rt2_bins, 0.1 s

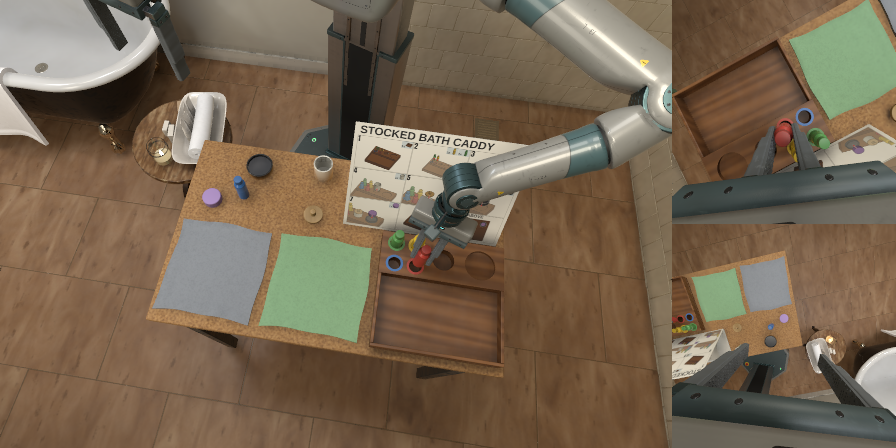R 500 -153 1301, 0 0 -100, 0 -100 0, 128. L 448 434 925, 24 0 -97, 1 -100 0, 29. Base. Camera 824 390 1858, -34 -17 -92, -49 87 2

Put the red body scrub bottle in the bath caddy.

0 128 128 128 128 128 128 0 128 128 126 128 128 128 255 128 128 128
